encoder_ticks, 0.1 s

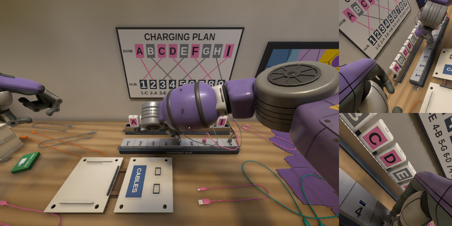R joints 133 7 -115 87 62 -89 85, 586 -41 66, -4 -43 -90, 98 -17 3, 0, tips 14 35 126, 16 52 126, 6 45 62, -10 43 55. L joints 127 83 -67 106 106 -79 -11, 462 340 252, 0 0 -100, -79 61 0, 15, tips 17 -26 107, 17 -68 108, 6 -43 74, -10 -40 66. Torso joints 340. Base. Head 0 33. Camera 200 0 441, 84 0 -54, 0 -100 0
3563,2128,739,3035,2754,1030,3017,0,14,35,126,16,52,126,6,45,62,-10,43,55,3488,2998,1281,3259,3259,1148,1919,15,17,-26,107,17,-68,108,6,-43,74,-10,-40,66,340,0,0,2048,2047,2420

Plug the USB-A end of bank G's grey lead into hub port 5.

3563,2127,739,3034,2755,1029,3017,0,17,52,120,19,38,121,6,45,62,-10,42,56,3488,2998,1280,3259,3259,1148,1918,15,17,-26,107,18,-68,108,6,-44,74,-10,-40,65,340,0,0,2048,2047,2420
